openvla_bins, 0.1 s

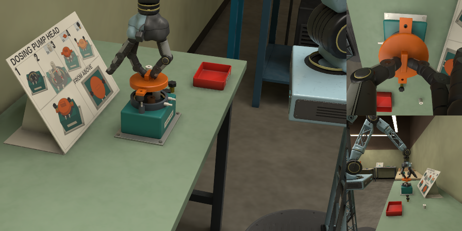R -71 -129 1618, -2 88 48, -96 -15 23, 8, tips 0 -17 175, 30 107 171, 0 14 177, -30 112 167. Camera 856, 3 -88 -48

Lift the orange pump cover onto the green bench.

124 138 112 128 128 128 0 128 128 128 128 128 128 128 128 128 128 127 129
